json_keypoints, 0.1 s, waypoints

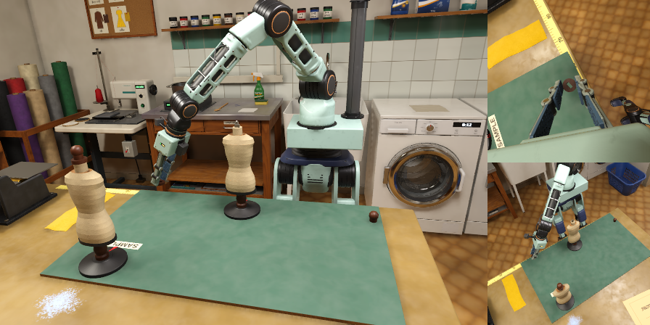R 379 -493 80, -10 -46 -88, -97 22 -1, 30. Base. Camera 1316 48 517, -90 -24 -36, -24 97 -5
{"arm": {"points": [391.2, -437.6, 185.8, 404.0, -498.4, 80.1, 355.0, -487.2, 79.7]}, "base": [0.0, 0.0, 0.000]}

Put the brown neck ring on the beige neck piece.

{"arm": {"points": [402.4, -403.6, 232.4, 409.9, -463.1, 126.6, 370.3, -454.1, 126.4]}, "base": [-0.1, 0.1, 0.000]}
